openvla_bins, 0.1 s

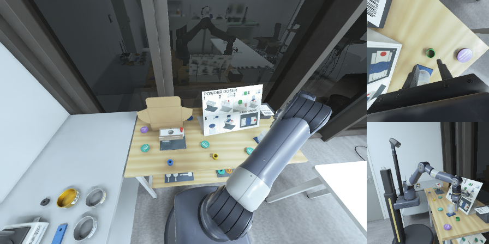R 585 39 765, -1 67 74, 83 42 -37, 47. Base. Camera 1498, 0 -67 -74

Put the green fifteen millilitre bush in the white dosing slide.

130 134 134 128 129 129 110 128 128 128
